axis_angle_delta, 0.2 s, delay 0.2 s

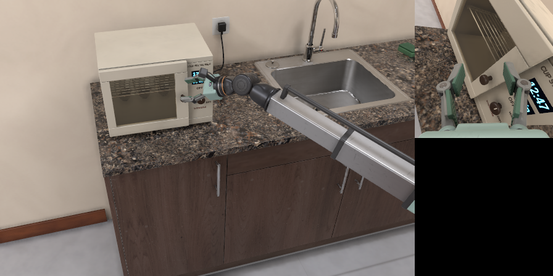R 903 659 225, 63 70 -34, 74 -40 55, 60. Base. Camera -340 959 1007, 76 -23 -61, -29 -96 0

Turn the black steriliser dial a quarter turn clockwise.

position: -0.4 -2.1 -3.0; rotation: 0.54 -0.81 -0.23 19.1
base: 0.0 0.0 0.0
